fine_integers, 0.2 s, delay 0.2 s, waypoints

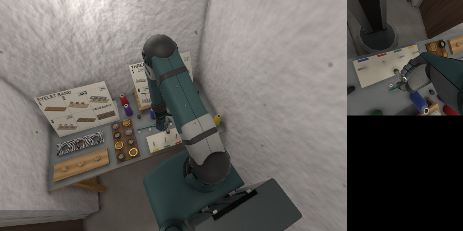R 434 -26 151, 25 -55 -80, -33 73 -60, 26, tips 15 26 125, 21 67 125, 4 67 125. Base. Camera 1 143 1021, 46 -23 -86, -44 -90 0
43429,-2564,15069,-5989,27906,-9352,2588,1542,2609,12465,2142,6716,12541,396,6677,12544,0,0,0

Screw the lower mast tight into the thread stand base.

43161,-2656,15069,-15966,21278,-7149,2580,1521,2645,12461,2139,6721,12539,400,6652,12548,2,0,0
